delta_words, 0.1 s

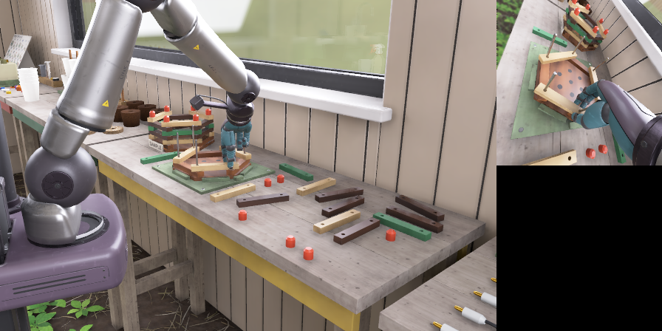R -50 371 1126, -2 100 -3, -17 2 99, 15, tips 14 35 125, 22 65 126, 3 65 126, -10 40 66, -22 39 60. Base. Camera 422, 0 32 95, 100 1 0

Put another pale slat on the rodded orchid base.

R down 1 tipaway 0 close 15t500507498i500497499m500497499r500501500l500500500 B500500500
